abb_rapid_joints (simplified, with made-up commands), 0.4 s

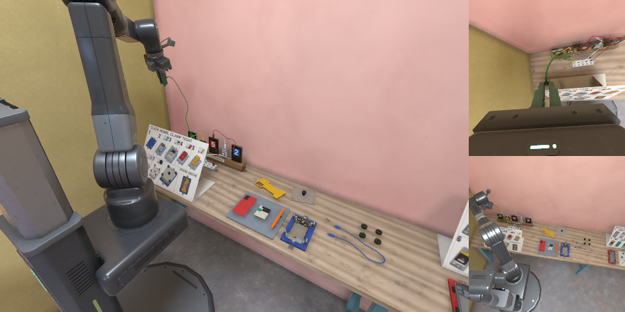R joints -43 18 83 -6 57 48, 495 286 448, 33 19 -92, -3 -98 -21, 8. Torso joints 439. Base. Camera -230 -555 711, 72 45 -52, 54 -84 2
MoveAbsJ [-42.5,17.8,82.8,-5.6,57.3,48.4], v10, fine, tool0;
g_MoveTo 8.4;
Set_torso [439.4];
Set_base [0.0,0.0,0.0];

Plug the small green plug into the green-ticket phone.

MoveAbsJ [-53.2,22.7,85.2,-18.5,48.6,54.9], v300, fine, tool0;
g_MoveTo 0.4;
Set_base [0.0,0.1,0.0];
